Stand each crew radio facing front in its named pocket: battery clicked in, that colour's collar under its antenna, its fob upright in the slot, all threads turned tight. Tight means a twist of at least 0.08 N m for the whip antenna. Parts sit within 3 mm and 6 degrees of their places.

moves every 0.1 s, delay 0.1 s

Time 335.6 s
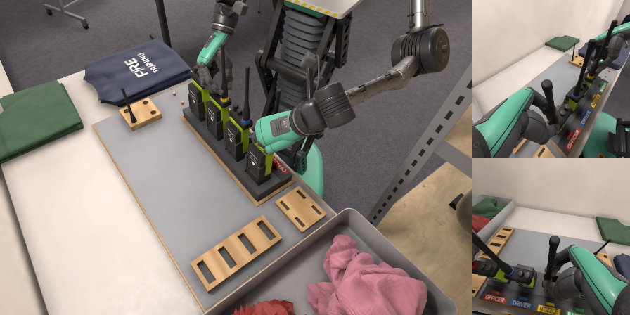C552 R488640412527587460405517473012t514533624i524559625m506560625r490542556l478542551e462612513 L517641370516588546599483498011t514470624i524445626m506443626r490458556l478458551e597605399

R504500501501532501500t500499500 L499499500500521500500t500501500i499499500
R503501500500515501500t500499500i499502500m500502500 L499499500500510500500t500501500i499498500m500498500
R500501500500494500500t501498500i500502500m500502500 L501500500500496500500t500502500i499499500m500497500
R498500500501476500500t501497500i500503500m500504500 L501500500500483500500t500503500i499497500m500496500
R496499499501460500500t500496500i500503500m500505500 L503500499500473499500t500506500i500487499m500492500r500502503l500500502
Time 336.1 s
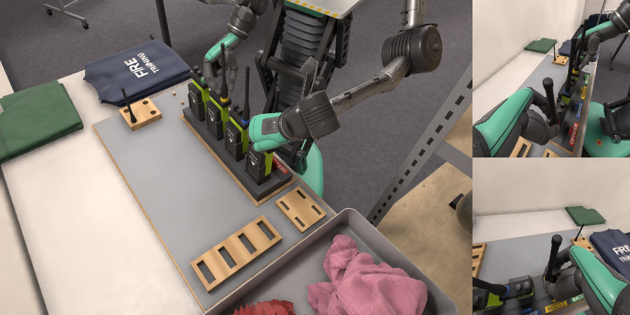C552 R488640412521588457402517486018t514530624i523562625m506563625r490541557l478541552e466614510 L517641370520587544598483489018t514473624i523441627m506439626r490458557l478458551e595604397

R496499497500450499500i500504500r500500502l501500502e460471527 L504500499500466499500t501503500i500486499r500501506l501502505
R497500497500445499500t501498500r500501504l501499503e460466522 L504500499500463500500t501500500i500493499l500501503
R498499496500444499500i500503500r500500504 L504500500500462500500t501498500i500501499r500501503l500502504
R498499496500444499500l500499505 L504500501500463500500r500500502l500501504
R498498495499445499500r500500502 L504500501500463500500r500500502l501501503
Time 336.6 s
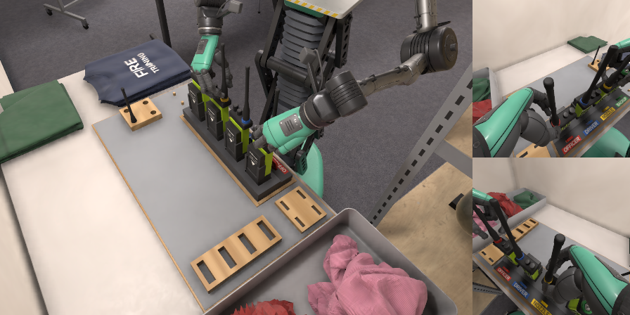C552 R488640411547588493454518413025t515527624i523567625m507567625r490541561l478539556e448599517 L518641370490588547585483550028t515474624i523432625m506432626r490460563l478461557e611610408

R498498494499446499500r500500502l500500504 L503500501500464500500r500500502e517512527
R500498494499447499500r500500502 L502500502500464500500r500500502l500500501
R502498494499446499500t500504500i501496500m500495500r500499503 L502500503500464500500t500495500i500504500m500506500l500500501
R503499495500445499500 L502500503501463499500
R504499496500444499500t500504500i500496500m500495500 L502500503501462499500t500495500i500504501m500506500
